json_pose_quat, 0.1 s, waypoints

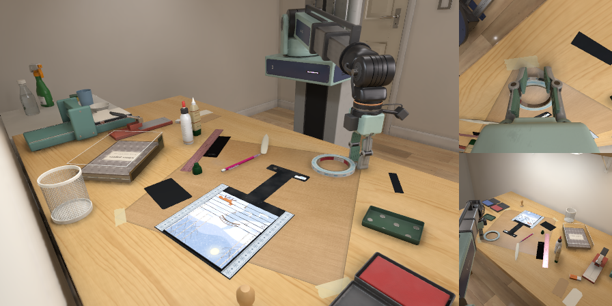R 476 517 15, 0 0 -100, 52 86 0, 31. Camera 1151 822 382, -56 -70 -44, -76 64 -5
{"arm": {"position": [0.476, 0.517, 0.015], "rotation": [0.000, 0.269, 0.963, -0.001], "gripper": 0.031}}

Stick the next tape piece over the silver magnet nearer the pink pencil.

{"arm": {"position": [0.473, 0.516, 0.013], "rotation": [0.008, 0.269, 0.963, -0.004]}}
